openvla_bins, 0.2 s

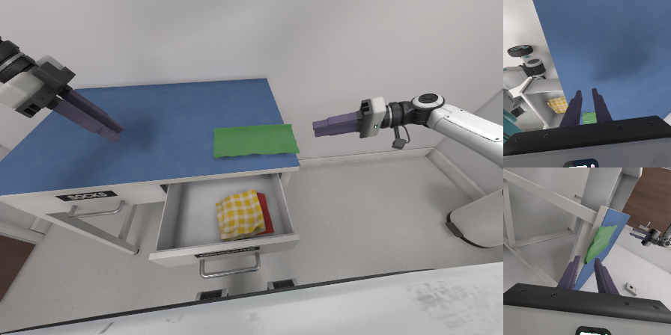R 213 -123 553, -90 10 43, -44 -34 -83, 36. L -349 -90 438, 42 49 76, -20 -77 61, 25. Base. Head -7 52. Camera 1147, 0 -62 -78

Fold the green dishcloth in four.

129 133 130 114 128 146 72 128 128 128 127 128 128 50 128 128 128 128 128
